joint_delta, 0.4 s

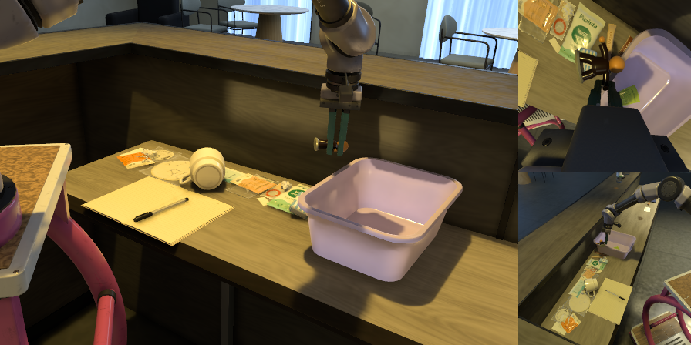R joints -23 60 15 69 -28 56 -44, 845 300 173, 3 9 -100, 93 -37 -1, 10. Camera 461 -627 539, 21 89 -40, 98 -21 4

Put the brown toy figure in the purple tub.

R559553498417490536415490
